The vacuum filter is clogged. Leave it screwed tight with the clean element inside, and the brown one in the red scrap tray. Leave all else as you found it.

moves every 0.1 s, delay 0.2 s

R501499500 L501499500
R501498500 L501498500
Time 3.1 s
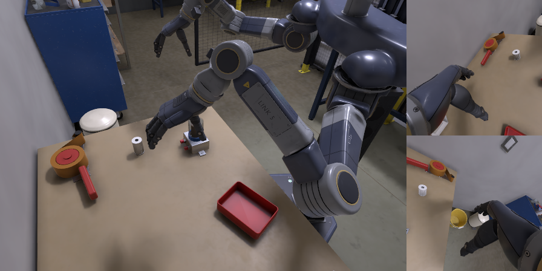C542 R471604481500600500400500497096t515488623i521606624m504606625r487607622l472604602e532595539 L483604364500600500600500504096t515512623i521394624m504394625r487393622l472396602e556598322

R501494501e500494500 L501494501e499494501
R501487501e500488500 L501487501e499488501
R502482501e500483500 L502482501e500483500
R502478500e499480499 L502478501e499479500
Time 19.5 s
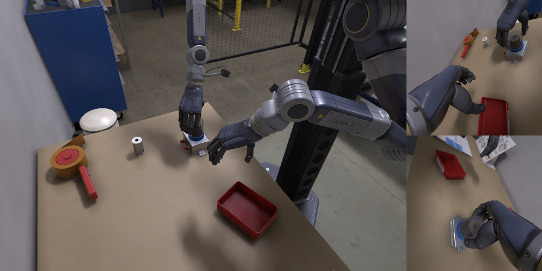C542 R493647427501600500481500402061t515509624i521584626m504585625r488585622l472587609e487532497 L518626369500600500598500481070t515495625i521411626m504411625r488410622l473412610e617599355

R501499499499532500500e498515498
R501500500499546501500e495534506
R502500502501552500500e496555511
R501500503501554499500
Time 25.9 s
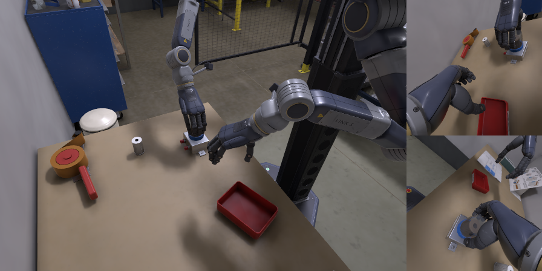C542 R493647428500600502532502405061t515509625i521585626m504585625r488585622l473587610e486544508 L518626370500600500598500481070t515495625i521411626m504411625r488410622l473412610e617599355

R500499500499514500500
R501499500499512500500e502492488
R501499501500511500500e501498494
R501500501500511500500
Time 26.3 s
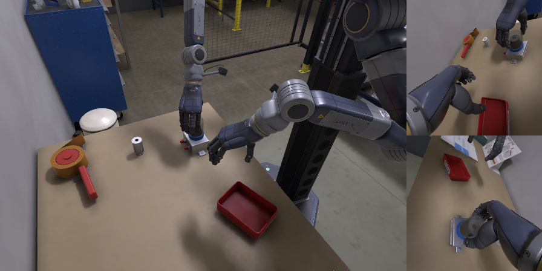C542 R493646427500600500492500400061t515509625i521585626m504585625r488585622l473587610e487533498 L518626369500600500598500481070t515495625i521411626m504411625r488410622l473412610e617599355

R501500501500512500500
R501500501500512500500e501499492
R500499500500512501500e500501496
R501499499500524500500e500506492
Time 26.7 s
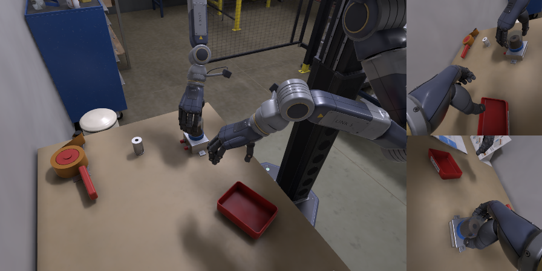C542 R493647427501600500474500403061t515509625i521585626m504585625r488585622l473587610e488532496 L518626369500600500598500481070t515495625i521411626m504411625r488410622l473412610e617599355

R500499499499541500500e497519497
R501500501500550500500e495543507
R501500503501553500500e497561510
R501500503501554500500
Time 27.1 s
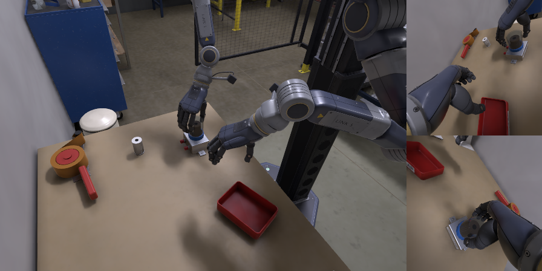C542 R492646426500600499448500415061t515509625i521585626m504585625r488585622l473587610e487535494 L518626369500600500598500481070t515495625i521411626m504411625r488410622l473412610e617599355

R500500502501554500500
R501500500500554500500e511533468
R501500500500554501500
R500499500500554501500e514522468
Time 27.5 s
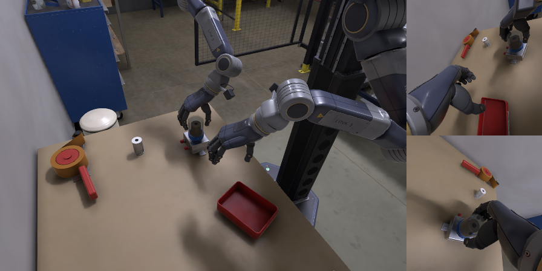C542 R492646427501600500401501487061t515509625i521585626m504585625r488585622l473587610e488558492 L518626369500600500598500482070t515495625i521411626m504411625r488410622l473412610e616599355

R500500500500553501500i500499500m500498500r500499500e514516471
R500499500500537501500t500509500i500490500m500490500r500490500l500492500
R501500501500515500500t500511500i500488500m500488500r500488500l500490500
R500499501500502500500t500510500i500501500m500493500l500491499
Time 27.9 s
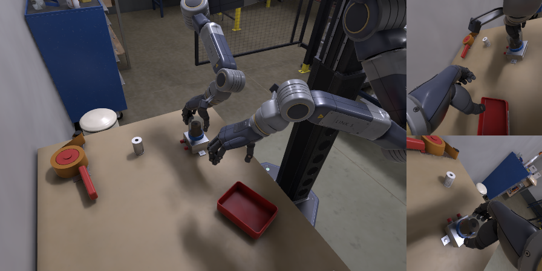C542 R492646427500600499422500563061t515509625i521585626m504584625r488585622l473587610e493568479 L518626369500600500598500481070t515495625i521411626m504411625r488410622l473412610e617599355

R501500500500498500500t500503499i500498499m501499499r500498500l500498499
R501500500500482500500t501520496i499490498m501495498
R501499500499461500500t503535490i499479496m501490497r500502500e489484516
R500499500499449500500t503539488i499477496m500487497
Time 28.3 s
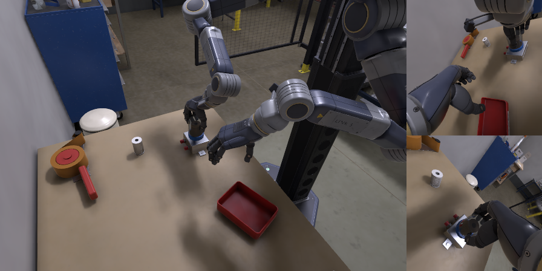C542 R492646427500600500431500573051t515515625i521582626m504580626r488574622l473576609e495569477 L518626369500600500598500481070t515495625i521411626m504411625r488410622l473412610e617599355

R500499501500447500500t504540487i499473495m501483496r500499500l500499500e486473527
R500499500500447500500r500496500l500496500
R499499500499447500500t504540486e489468533
R500499500499446499500
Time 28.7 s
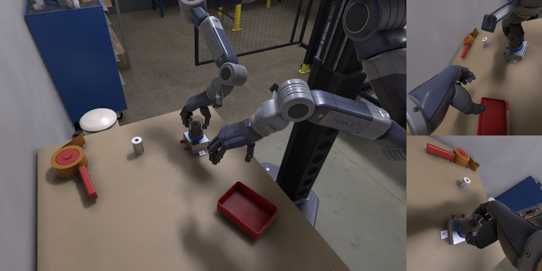C542 R493646427500600500401500513048t515517624i521581625m503580625r488575622l473577609e489561486 L518626369500600500598500481070t515495625i521411626m504411625r488410622l473412610e617599355

R501499499500446500500
R501499499499447500500
R501499499499447499500e501468512
R501499499499447499500
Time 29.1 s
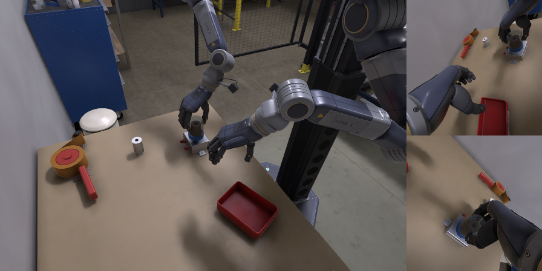C542 R492646427500600501416501446048t515516624i520580625m504579625r488571622l473574609e486548500 L518626369500600500598500482070t515495625i521411626m504411625r488410622l473412610e616599355

R501499498499446500500
R502499498500446499500t504540487i500476495m501486497
R502498497500447499500e501498480
R503498497499447499500e498518491
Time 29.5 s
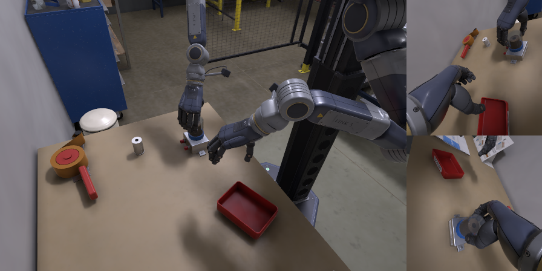C542 R492646427499600500491500400048t515516624i520579625m504578625r488571622l473574609e487535501 L518626370500600500598500482070t515495625i521411626m504411625r488410622l473412610e616599354

R503498498500447499500t503539488i499479496m500488497e497532494
R503498498500447499500t502536489i499480496e499541490 Le500500500
R503499498500447500500t502535490i499481496m501489497e502544482
R503499499500447500500t502534490i500481496m501489497e507534468
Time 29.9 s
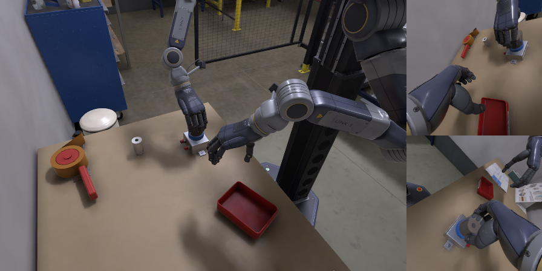C542 R492646427499600500566500425048t516516625i521579626m504578626r488571622l473574609e487539496 L518626369500600500598500481070t515495625i521411626m504411625r488410622l473412610e617599355

R503499499501447500500
R503499499501447500500i500480496
R503499499500447499500t502536489i499479496m501488497
R503499500500447499500t502537489m501487497e518511460
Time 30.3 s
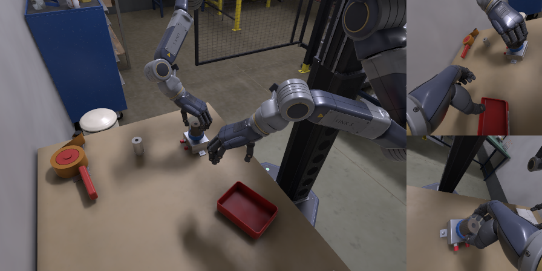C542 R492646427499600500600501495048t516516625i521579625m503578626r488571622l473574609e489553483 L518626369500600500598500481070t515495625i521411626m504411625r488410622l473412610e617599355

R503499500500447500500i499478496
R503499500500462500500t502538488
R503499500500484500500
Rt501537489
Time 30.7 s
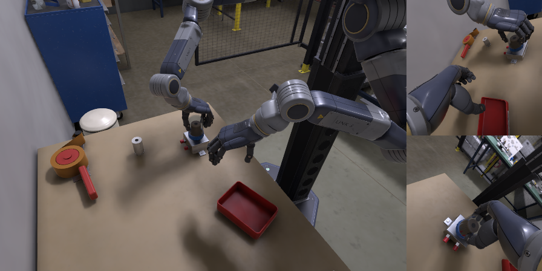C542 R492646427500600500573500568048t516516625i521579626m503578626r488571622l473574609e496555467 L518626369500600500598500482070t515495625i521411626m504411625r488410622l473412610e617599355

R502499501500500500500
hold
Rt501533491i500481496m501488497
Rt500516498i500491499m500495499
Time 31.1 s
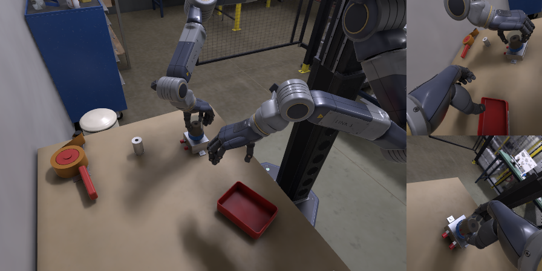C542 R492646427500600500562500578048t516516624i521579626m503578626r488571622l473574609e497555464 L518626369500600500598500481070t515495625i521411626m504411625r488410622l473412610e616599355

R503499501500501500500t500499500i500501500m500501500
R502499501500502500500t500498500i499502500m500502500r500502500l500502500
R502499500499502500500t500498500i499503500m500503500r500504500l500504500
R502500501499517500500t500498500i500504500m500504500r500505500l500505500
R501500501500538500500t500492499i500507500m500507500r500512500l500511500
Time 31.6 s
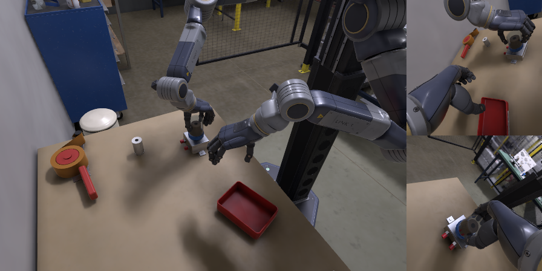C542 R492646427500600500563500577052t516513625i521581626m504579626r488572622l473574609e497555464 L518626369500600500598500481070t515495625i521411626m504411625r488410622l473412610e617599355

R500500502500551500500i500505500m500504500
R499499502500554500500t499497500i500501500
R500499502500553500500t499501500i500497499m500499499l500502500
R501499501500553500500t499503500l500501500e487494551
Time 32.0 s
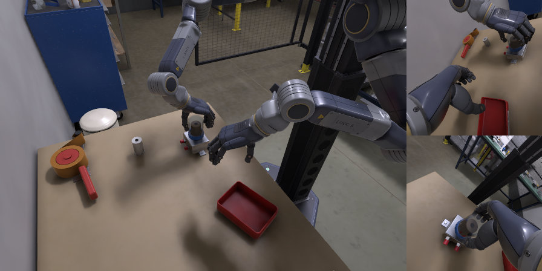C542 R493646427500600500592500540064t516507624i521587626m504585626r488582622l473584609e493557473 L518626369500600500598500482070t515495625i521411626m504411625r488410622l473412610e616599355

R501499501499554500500i500499500
R501499501499554501500
R501499501499554500500
R501499501499554500500
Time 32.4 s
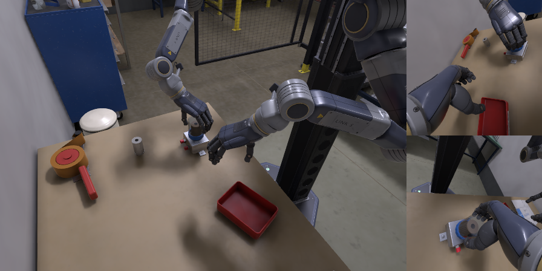C542 R492646427500600501592500461061t515508624i521584625m504584625r488585622l473587609e487554494 L518626369500600500598500481070t515495625i521411626m504411625r488410622l473412610e617599355

R501499501500554500500
R502499500500553500500
R501499500499541501500
R500499501499525501500
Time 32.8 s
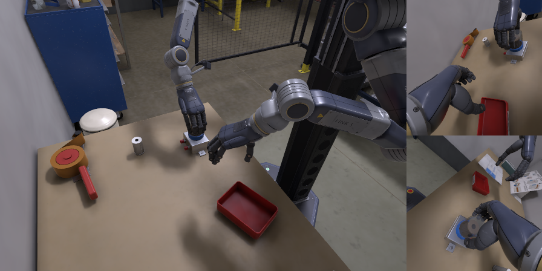C542 R492646427500600501536501407061t515509624i521585625m504584625r488585622l473587609e486545508 L518626370500600500598500481070t515495625i521411626m504411625r488410622l473412610e617599355

R500499501499516501500
R501500501500514501500e502492486
R501500501500513500500
R501500502501514500500
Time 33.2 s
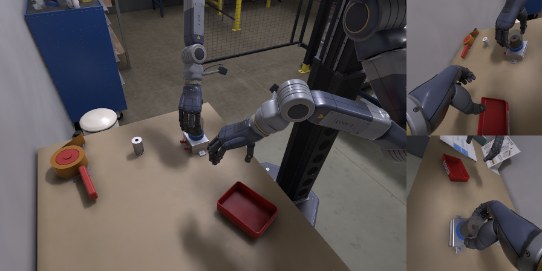C542 R492646427500600500490500400061t515509624i521585625m504584625r488585622l473587609e487532498 L518626369500600500598500482070t515495625i521411626m504411625r488410622l473412610e617599355

R501500501500514500500e501498492
R501499500500515500500e500502496
R501499500500528500500e499507495
R500499500500544501500e497525497
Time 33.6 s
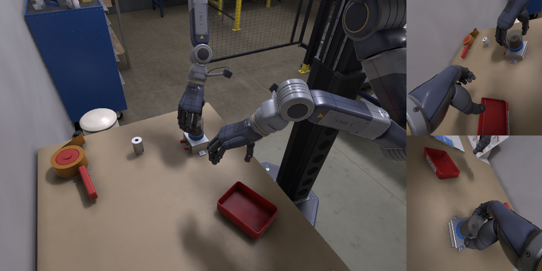C542 R492646427500600500470500405061t515509624i521585625m504584625r488585622l473587609e488531495 L518626369500600500598500481070t515495625i521411626m504411625r488410622l473412610e617599355

R501501501500552501500e494549508
R502501503501553500500e498563506
R501500503501553500500
R500500501500554500500e508539473
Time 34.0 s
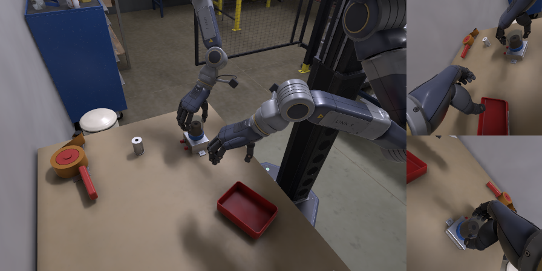C542 R492646426500600499423499437061t515509624i521585626m504584625r488585622l473587609e486542495 L518626369500600500598500482070t515495625i521411626m504411625r488410622l473412610e617599355

R501500500500554500500
R501500500500554501500e513527468
R500499500500554501500e514519467
R500499500500551501500t500504500i500497500m500497500r500497500l500496500
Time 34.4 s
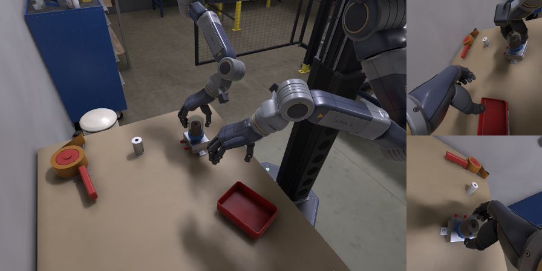C542 R492646427501600500401501512061t515509624i521585625m504584625r488585622l473587609e489561487 L518626369500600500598500482070t515495625i521411626m504411625r488410622l473412610e616599355

R501500501500533500500t500513500i500489500m500488500r500488500l500488500
R500500501i500488500
Rt500502500i500499500m501501500r500497500l500498500e500497497
R501499500500496501500t502516498i499494499m501499499
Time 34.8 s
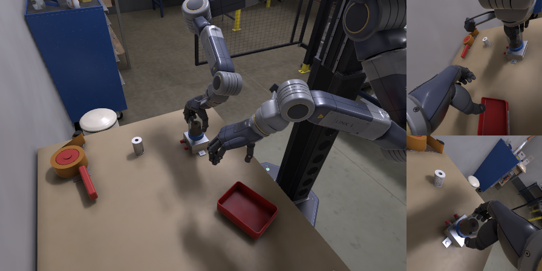C542 R493646427501600500430500572054t515512624i521582626m504581625r488581622l473582609e494569477 L518626369500600500598500481070t515495625i521411626m504411625r488410622l473412610e616599355

R501499500500478501500t503532492i499486497m501495498
R500499500499458500500t504540488i499479496m500490498e489483517
R499499501499448500500t503537488i499478496m500489497
R499499501500447500500t504539487i499473495m501484497r500496500l500496500e487473526
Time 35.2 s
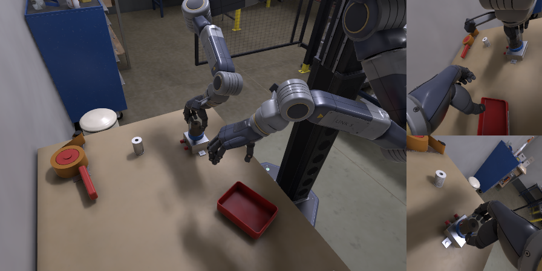C542 R493646427500600500422500563049t515517624i521582626m504581625r488578622l473580609e493567478 L518626369500600500598500481070t515495625i521411626m504411625r488410622l473412610e617599355

R499499500500447500500r500495500e488469529
R499499500499446500500l500496500e490467533
R500499500499447500500t505541486e493477541
R500499499499448500500
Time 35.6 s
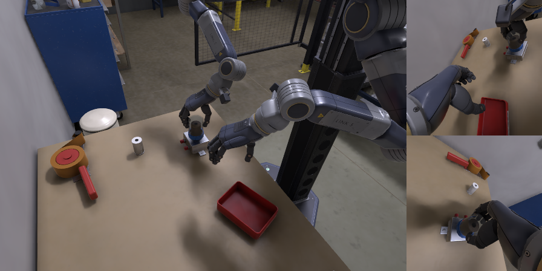C542 R493646427500600501401500490048t514518624i521581625m503580625r488575622l473577609e488556489 L518626369500600500598500481070t515495625i521411626m504411625r488410622l473412610e616599355

R500499499499447500500e499468523
R500499499499446500500
R500499498500446500500
R501499498500447500500
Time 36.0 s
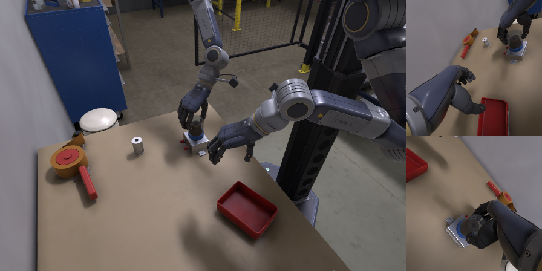C542 R492646427500600500437500422048t514517624i521580626m503580625r488573622l473575609e486544503 L518626370500600500598500481070t515495625i521411626m504411625r488410622l473412610e616599355

R501499497499447499500
R502499497499446499500e500504485
R503498497499446499500t505541486i499477495m501487497e497522492
R503499498500446499500t504540487i499479496m501489497e497533492
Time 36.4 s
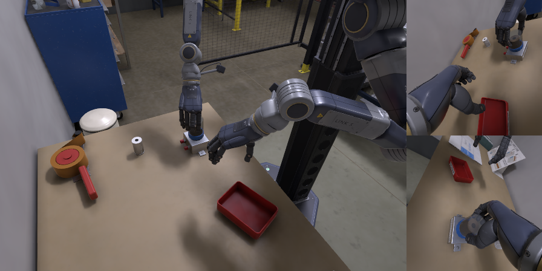C542 R492646428499600500512501401048t514517625i521579626m503579625r488573622l473575609e487532498 L518626370500600500598500481070t515495625i521411626m504411625r488410622l473412610e616599355

R503499498500446500500t504539487e498541488
R503498498500446500500t504538488e502545481
R503498499501447499500i500479496
R503498499501447499500t503538488
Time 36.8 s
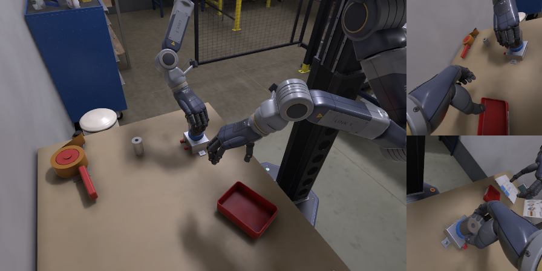C542 R492645427499600500581501441048t515516625i521579626m503579625r488573622l473575609e486543494 L518626369500600500598500482070t515495625i521411626m504411625r488410622l473412610e616599355

R504498499500446500500
R504498500500446500500
R503497500500447499500e518510461
R503497500501448499500
